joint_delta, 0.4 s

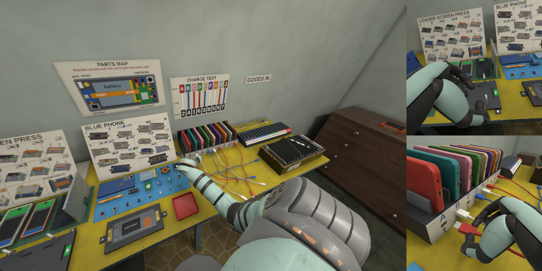R joints 16 13 0 86 -9 -90 147, 514 -409 839, 61 -14 -78, -19 -98 3, 6, tips 15 26 91, 15 50 92, 5 38 52. L joints -8 58 9 129 89 -68 59, 375 290 1014, 2 -57 -82, -100 -4 0, 14, tips 14 -21 90, 14 -58 92, 5 -36 62. Torso joints 318. Base. Head -43 36. Camera 85 -59 1461, 56 -55 -61, -68 -73 4

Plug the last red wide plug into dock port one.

R533504495417480539523494t502517490i503484489m500500500 L499500501500501500499501t500500500i500500500m500500500 B500500500
